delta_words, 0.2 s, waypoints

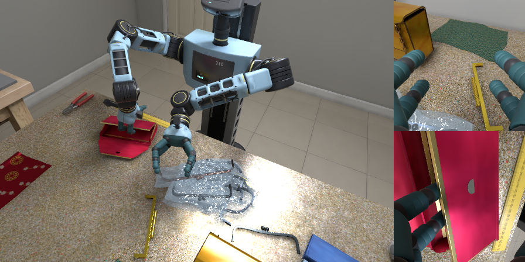R -222 678 743, -9 94 32, 28 -29 92, 95, tips 18 -20 131, 19 92 115, -19 92 115, -19 -19 132. L -38 561 443, -10 31 -95, -99 0 11, 70, tips 19 43 131, 19 -43 131, -19 -43 131, -19 43 131. Camera 738, 4 68 73, 100 -5 0

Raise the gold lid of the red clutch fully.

R left 1 up 25 away 10 tipnear 2 ccw 3 tipright 7 close 1t501500501m500499500r500500500 L right 0 close 1t500500500i500500500m500500500r500500501
